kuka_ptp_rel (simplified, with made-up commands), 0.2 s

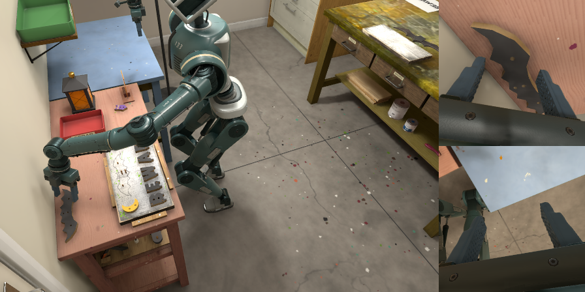R joints 19 127 -17 128 -58 74 -158, 285 -389 228, 0 0 -100, -1 -100 0, 70. L joints 81 42 -91 52 -107 74 75, 613 447 39, 14 25 -96, -88 47 -1, 66. Torso joints 318. Base. Camera 190 1178 1027, -14 -65 -74, -98 20 1

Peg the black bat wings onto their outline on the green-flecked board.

L: PTP_REL {A1 -0.09, A2 -0.14, A3 0.04, A4 -0.37, A5 0.14, A6 -0.01, A7 -0.15}
